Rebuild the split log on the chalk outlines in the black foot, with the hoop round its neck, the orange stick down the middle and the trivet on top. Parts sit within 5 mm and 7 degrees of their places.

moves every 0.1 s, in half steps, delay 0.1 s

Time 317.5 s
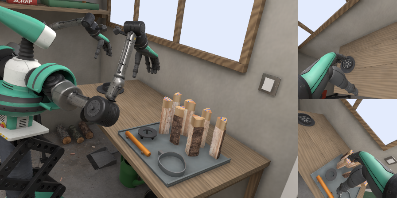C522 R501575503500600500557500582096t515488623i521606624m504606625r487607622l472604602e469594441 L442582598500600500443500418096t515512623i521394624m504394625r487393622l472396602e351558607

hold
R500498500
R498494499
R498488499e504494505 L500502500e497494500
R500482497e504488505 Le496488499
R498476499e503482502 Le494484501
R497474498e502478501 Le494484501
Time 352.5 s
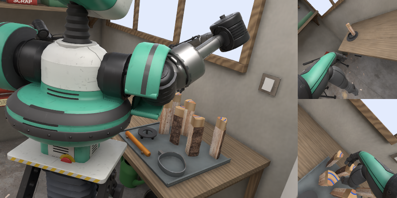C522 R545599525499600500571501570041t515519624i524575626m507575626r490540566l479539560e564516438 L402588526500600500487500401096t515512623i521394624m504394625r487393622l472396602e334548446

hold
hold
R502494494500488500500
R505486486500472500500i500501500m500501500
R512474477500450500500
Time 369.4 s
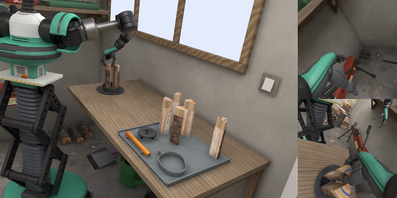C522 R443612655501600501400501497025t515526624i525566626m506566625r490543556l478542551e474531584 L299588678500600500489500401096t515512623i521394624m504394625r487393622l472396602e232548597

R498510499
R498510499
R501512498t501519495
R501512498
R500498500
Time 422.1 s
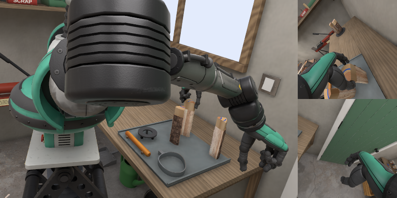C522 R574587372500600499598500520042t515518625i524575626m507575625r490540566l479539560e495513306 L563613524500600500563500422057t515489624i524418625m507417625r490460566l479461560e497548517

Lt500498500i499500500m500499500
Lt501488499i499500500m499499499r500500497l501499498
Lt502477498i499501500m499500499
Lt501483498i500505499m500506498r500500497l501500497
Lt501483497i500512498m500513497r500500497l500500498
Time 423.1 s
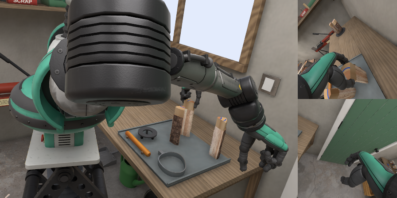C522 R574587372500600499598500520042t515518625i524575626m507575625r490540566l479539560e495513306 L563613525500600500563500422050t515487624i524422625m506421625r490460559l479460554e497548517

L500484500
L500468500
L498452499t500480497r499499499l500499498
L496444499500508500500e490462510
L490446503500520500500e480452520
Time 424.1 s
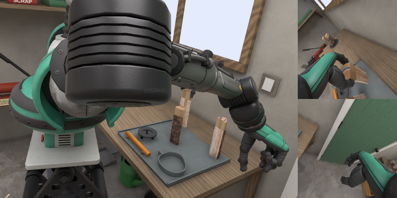C522 R574587372500600499598500520042t515518625i524575626m507575625r490540566l479539560e495513306 L558600528500600500523500403050t514487624i524422625m507421625r490458556l478458551e481536531

L460498518500584500500e397502558
L460498518500584500500e392514552
L461498519500584500500e385518545
L461498519500584500500e382522535
L461500519500584500500e382526525
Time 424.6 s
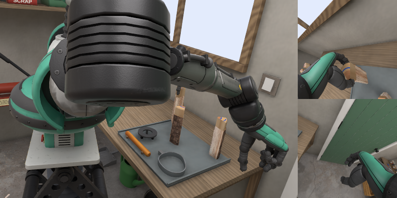C522 R574587372500600499598500520042t515518625i524575626m507575625r490540566l479539560e495513306 L548600532500600500452500412050t514487624i524422625m507421625r490458556l478458551e454539544

L461498519500584500500e388528514
L461496519500584500500
L461498519500584500500
L461498519500584500500
L463498520500584500500
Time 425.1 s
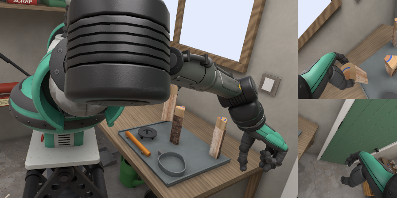C522 R574587372500600500598500520042t515518625i524575626m507575625r490540566l479539560e495513306 L538600537499600500405500468050t514487624i524422625m507421625r490458556l478458551e429546545

L461498519498584499500
L462498522498584499500
L463498520500584500500
L463498517500586500500
L463498517500586500500
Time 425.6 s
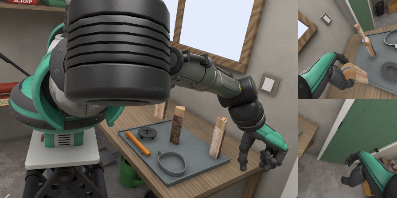C522 R574587372501600499598500520042t515518625i524575626m507575625r490540566l479539560e495513307 L529600542500600501408500538050t514487624i524422625m507421625r490458556l478458551e424548544

L463498517500584500500
L464500515499580502500
L471498513499568502500
L478498509500550503500
L486498505500530503500
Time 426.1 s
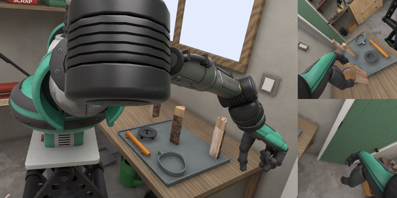C522 R574587372500600499598500520042t515518625i524575626m507575625r490540566l479539560e495513307 L520600546501600500450501587050t514487624i524422625m507421625r490458556l478458551e432546545

L493498502
L497498500500504500500
hold
hold
B500501500
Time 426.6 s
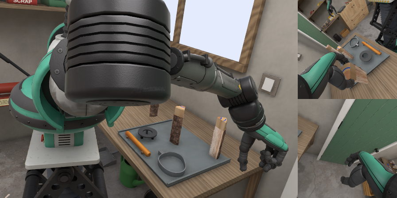C522 R574587372500600499598500520042t515518625i524575626m507575625r490540566l479539560e495513307 L519600547500600500459500591050t514487624i524422625m507421625r490458556l478458551e433546545

B499503500
Lt502480497r500499500 B498507500
B496512500
B495517500
B493522500
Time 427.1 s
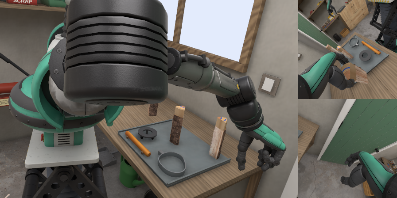C522 R572588375500600500598500520042t515518625i524575626m507575625r490540566l479539560e492513310 L517600549500600500458500591050t515487624i524422625m507421625r490457556l478458551e431546549

B492527499
B491531499
B490535499
B488538500
B487542500
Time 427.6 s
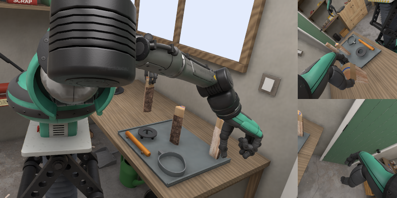C522 R563587388500600500598500520042t515518625i524575626m507575625r490540566l479539560e483513324 L509600562500600500459500591050t515487624i524422625m507421625r490457556l478458551e422546563

B486545500
B486548499
B485550499
B485551499
B484552499
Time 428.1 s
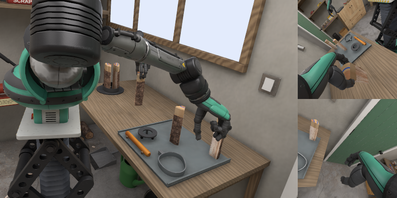C522 R549587408500600499598500519042t515518625i524575626m507575625r490540566l479539560e469513345 L495600583500600500459500591050t515487624i524422625m507421625r490457556l478458551e408546584

B484552499
B484552499
B484552499
B485551499
B485550500
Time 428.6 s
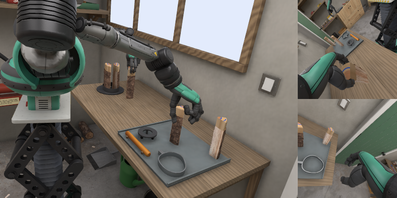C522 R532587433500600499598500519042t515518625i524575626m507575625r490540566l479539560e453513368 L479600608500600500459500591050t515487624i524422625m507421625r490457556l478458551e393546607

B486547500
B486545499
B487541499
B488538499
B490534500
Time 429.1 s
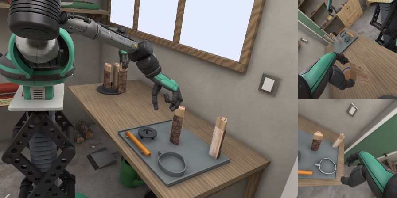C522 R520587451501600499598500519042t515518625i524575626m507575625r490540566l479539560e440513387 L467600626500600500459500591050t515487624i524422625m507421625r490457556l478458551e380546626

B491531500
B492526500
B494522499
B495516499
B497512500
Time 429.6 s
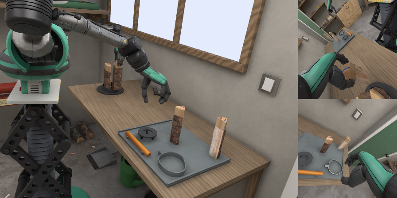C522 R512587463501600499598500519042t515518625i524575626m507575625r490540566l479539560e433513398 L459600638500600500459500591050t515487624i524422625m507421625r490457556l478458551e374546637

B498506500
hold
hold
hold
hold
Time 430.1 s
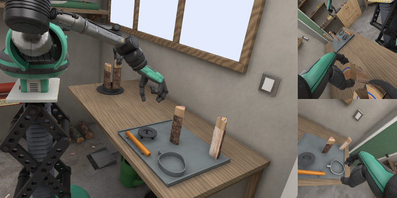C522 R511587464500600499598500519042t515518625i524575626m507575625r490540566l479539560e432513399 L458600639500600500459500591050t515487624i524422625m507421625r490457556l478458551e373546639

hold
hold
L496502509501498498500
L489506519
L481508533502496497500
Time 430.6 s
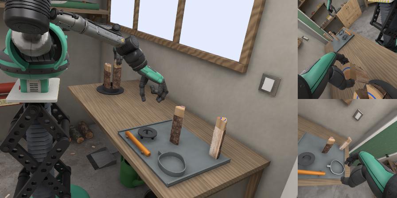C522 R511587464500600499598500519042t515518625i524575626m507575625r490540566l479539560e432513399 L458601640501600500459500591050t515487624i524422625m507421625r490457556l478458551e372546639

L476510542502496497500
L477508545
L480506540501498498500
L489502529
L493500517
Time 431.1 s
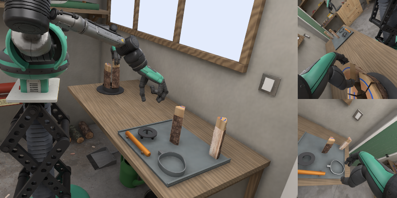C522 R511587464501600499598500519042t515518625i524575626m507575625r490540566l479539560e432513399 L453603650503600502457500590050t515487624i524422625m507421625r490457556l478458551e370547638

L497498508
hold
hold
hold
L499498502
L496498505
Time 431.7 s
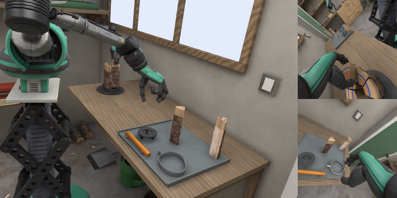C522 R511587464500600499598500519042t515518625i524575626m507575625r490540566l479539560e432513399 L452603652503600502457500590050t515487624i524422625m507421625r490457556l478458551e370547638

L496500509502500501500
L494502511
L494502511
L494500511
L497502508
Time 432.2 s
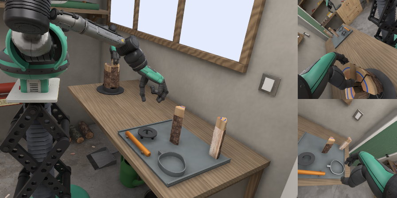C522 R511587464500600499598500519042t515518625i524575626m507575625r490540566l479539560e432513399 L451604655502600502457499590050t515487624i524422625m507421625r490457556l478458551e370547639

L499506504
L500510500
L500510500
L500510500
L500510500
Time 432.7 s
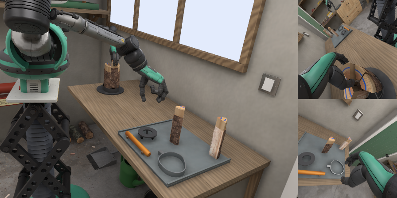C522 R511587464500600499598500519042t515518625i524575626m507575625r490540566l479539560e432513399 L451607655502600502457499590050t515487624i524422625m507421625r490457556l478458551e371547639

L498512499
L498510499
L500510500
L500510500m499509499
L500510500
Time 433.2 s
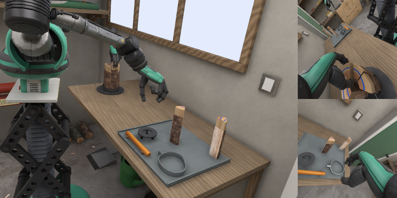C522 R511587464500600499598500519042t515518625i524575626m507575625r490540566l479539560e432513399 L451610655502600502457499590051t515487624i524422625m506421625r490457556l478458551e371548639

L499510502
L500510500
L498510499
L498510499
L499510502
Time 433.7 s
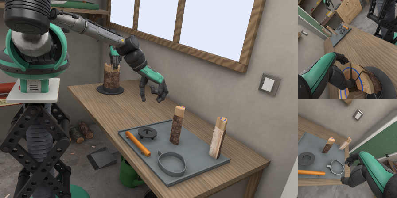C522 R511587464500600499598500519042t515518625i524575626m507575625r490540566l479539560e432513399 L451613655502600502457499590050t515487624i524421625m506421626r490457556l478458551e371548639

L500510500
L500510500
L500498500
hold
hold
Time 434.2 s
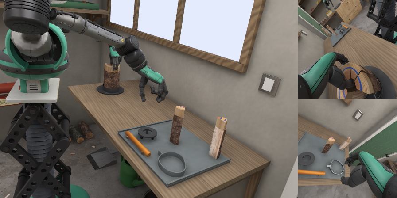C522 R511587464500600499598500519042t515518625i524575626m507575625r490540566l479539560e432513399 L451614656502600502457499590050t515487624i523421625m506421626r490457556l478458551e372549639

hold
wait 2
Lt500482498i500509499m501508499
L501500498t500492499i500504499m500504499
Lt500501500i500499500m499500500
Lm499499500
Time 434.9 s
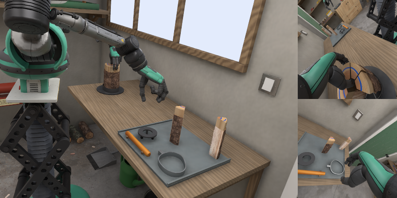C522 R511587464500600499598500519042t515518625i524575626m507575625r490540566l479539560e432513399 L451614656502600502457499590051t515488624i524421625m506421626r490457556l478458551e372548639

Lt500501500i500498500m500498500
Lt500501500i500497500m500497500
Lt500503500i500496500m500496500
Lt500505500i500494500m500494500r500502503l500502504
Lr500501503l500501503
Lt500502500m501498499r500502507l501502506
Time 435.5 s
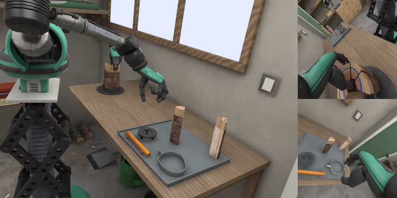C522 R511587464500600499598500519042t515518625i524575626m507575625r490540566l479539560e432513399 L451614655502600502457499590065t515494624i524414625m505414626r490458558l478460554e372549639

Lr500500504l501500503
L498490499t500499500r500500504l500500503
L498476499r500500502l500500502
L500454500r500500502
L500438500
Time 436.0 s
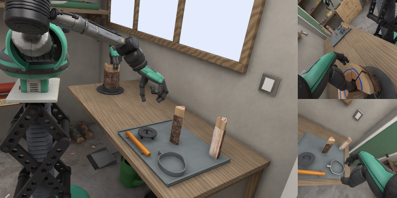C522 R511587464500600499598500519042t515518625i524575626m507575625r490540566l479539560e432513399 L451611655502600502457499590066t515494624i524413625m506414625r490459564l478460558e371548639

L500438500r500501501l501500501
L498452499500502500500r500501501
L498472499
L500488500r500500501
hold
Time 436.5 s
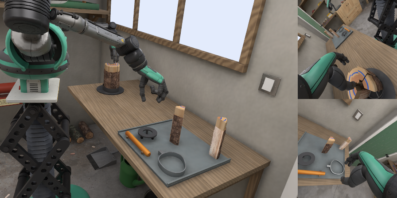C522 R511587464500600499598500519042t515518625i524575626m507575625r490540566l479539560e432513399 L451600655502600503457499590065t515494624i524413625m506414625r490460565l479460559e370547638

hold
hold
L499510502499500502500m500499500
L498520503t500501500i500499500m500498500
L496534505498502503500
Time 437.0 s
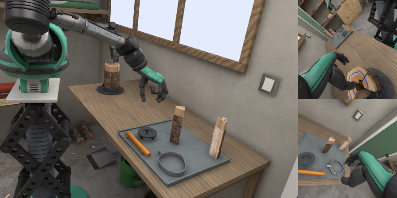C522 R511587464500600499598500519042t515518625i524575626m507575625r490540566l479539560e432513399 L450601656501600502457499590066t515494624i524413625m506413625r490459566l479460559e371547639

L497544508496502502500i500499500
L498548506
L499544502499500502500
L500534500
L498524499
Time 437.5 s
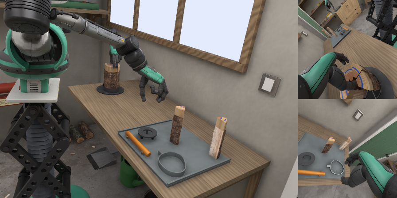C522 R511587464500600499598500519042t515518625i524575626m507575625r490540566l479539560e432513399 L450612657499600500458500591067t515494624i524412625m506412625r490459566l479460559e374549639

L500512500
hold
hold
Lt500497500i500503500m500503500
Lt500491500i500509500m500508500
Lt500488500i500512500m500512500
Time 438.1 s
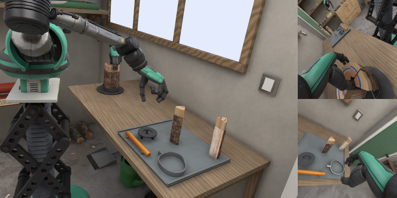C522 R511587464500600499598500519042t515518625i524575626m507575625r490540566l479539560e432513399 L450614657500600500458500591061t515491624i524416625m506415625r490459566l479460559e374549639

Lt500488500i500511500m500512500
Lt501498500i500499500m500499500
Lt501489499i499501500m500500499r500500497l500500498
Lt501482497i499504499m500503498
Lt501483498i499507499m500507498r500500497l500500497
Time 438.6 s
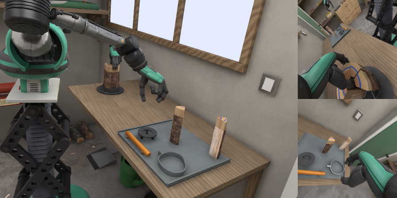C522 R511587464500600499598500519042t515518625i524575626m507575625r490540566l479539560e432513399 L450614657500600500458500591052t515486624i524419626m506419625r490459564l479460558e374549639

Lt501482497i499512498m500511498r500500497
Lm500512498r500500497l501499498
Lr500500497l501499498
Lt501481497i499511499m500510498r500500497l500499498
hold
Lr500499497l500500498
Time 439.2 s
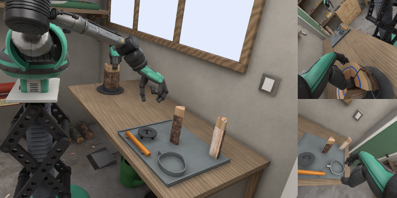C522 R511587464500600499598500519042t515518625i524575626m507575625r490540566l479539560e432513399 L450614657500600500458500591050t515486624i524421625m507420625r490459559l479459554e374549639

L500496500
L500488500l500499498
L500478500
L500468497r499499499
L500462497
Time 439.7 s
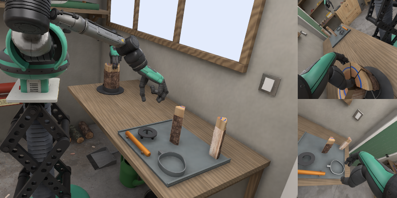C522 R511587464500600499598500519042t515518625i524575626m507575625r490540566l479539560e432513399 L450611657500600500458500591050t515486624i524421625m507420625r490459557l478458552e373548639

L500458497
L504464491
L508470479
L516478465
L521484451
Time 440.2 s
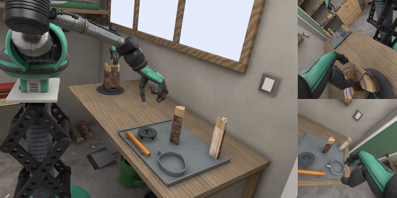C522 R511587464500600499598500519042t515518625i524575626m507575625r490540566l479539560e432513399 L451603654500600500458500591050t515486624i524421625m507420625r490458556l478458551e372548639

L524490443
L526492442
L524492448
L518494459
L511494476
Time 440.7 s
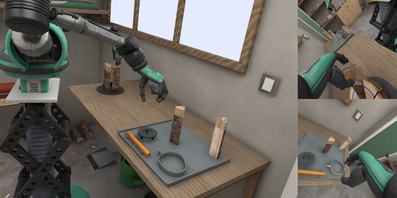C522 R511587464500600499598500519042t515518625i524575626m507575625r490540566l479539560e432513399 L457601641500600500458500591050t515486624i524421625m507420625r490458556l478458551e372547639

L504496488
hold
hold
hold
L494502511500500497500
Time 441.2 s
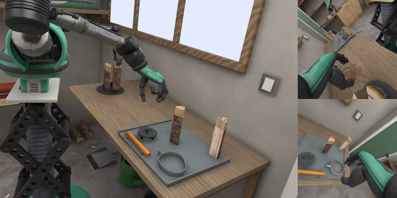C522 R511587464500600499598500519042t515518625i524575626m507575625r490540566l479539560e432513399 L458601638500600500458500591050t515486624i524421625m507420625r490458556l478458551e372547639

L491504523501502496500
L483506540502502497500
L480506547502502497500
L479508549
L482506541
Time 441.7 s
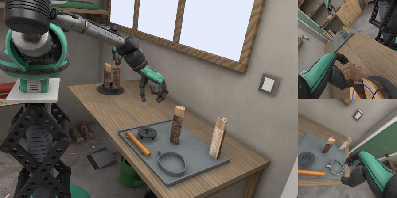C522 R511587464500600499598500519042t515518625i524575626m507575625r490540566l479539560e432513399 L455603646503600501459500591050t515486624i524421625m507420625r490458556l478458551e370548639

L486502529501500498500
L491498518
L496498509
L498498503
hold
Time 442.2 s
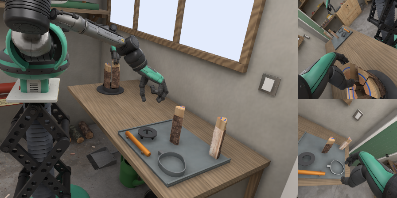C522 R511587464500600499598500519042t515518625i524575626m507575625r490540566l479539560e432513399 L452603652503600501459500591050t515486624i524421625m507420625r490458556l478458551e370548639

hold
hold
L499498502
L496500505
L494500508
L493500510
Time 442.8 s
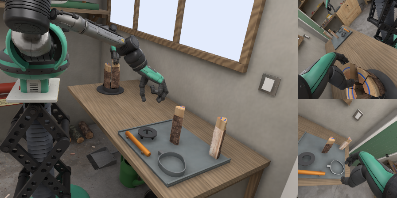C522 R511587464500600499598500519042t515518625i524575626m507575625r490540566l479539560e432513399 L452604653503600502459500591050t515486624i524421625m507420625r490458556l478458551e370548639

L494500511
L496502509
L498504506
L498508503
L499510502
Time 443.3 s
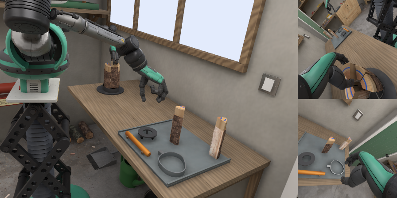C522 R511587464500600499598500519042t515518625i524575626m507575625r490540566l479539560e432513399 L451605655503600501459500591050t515486624i524421625m507420625r490458556l478458551e371548639

L500510500
L500508500
L500510500
L498510499
L498510499
